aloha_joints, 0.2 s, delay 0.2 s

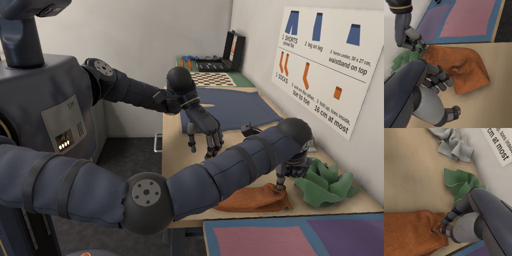R joints 80 -1 -65 47 80 -67 -25, 657 99 197, 0 0 -100, 39 92 0, 0, tips 14 39 125, 16 53 126, 6 45 63, -10 43 56, -22 42 51. L joints 48 46 -34 137 59 -97 37, 428 154 228, 0 0 -100, -89 46 0, 37, tips 15 -21 124, 21 -73 125, 4 -73 125, -12 -74 122, -28 -76 110. Torso joints 602. Base. Camera 511 -482 624, -16 88 -45, 98 19 4
[0.831, 0.810, -0.593, 2.383, 1.027, -1.689, 0.648, 0.39, 0.015, -0.021, 0.124, 0.021, -0.073, 0.125, 0.004, -0.073, 0.125, -0.012, -0.074, 0.122, -0.028, -0.076, 0.110, 1.390, -0.019, -1.133, 0.823, 1.394, -1.169, -0.438, 0.00, 0.014, 0.039, 0.125, 0.016, 0.053, 0.126, 0.006, 0.045, 0.063, -0.010, 0.043, 0.056, -0.022, 0.042, 0.051, 0.602, 0.000, 0.000, 0.000]

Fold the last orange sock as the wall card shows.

[0.830, 0.797, -0.608, 2.380, 1.014, -1.686, 0.644, 0.39, 0.015, -0.021, 0.124, 0.022, -0.073, 0.126, 0.004, -0.074, 0.125, -0.012, -0.074, 0.122, -0.028, -0.076, 0.110, 1.383, -0.028, -1.135, 0.804, 1.384, -1.152, -0.438, 0.00, 0.019, 0.072, 0.110, 0.023, 0.020, 0.109, 0.006, 0.045, 0.064, -0.010, 0.043, 0.056, -0.021, 0.041, 0.051, 0.602, 0.000, 0.000, 0.000]
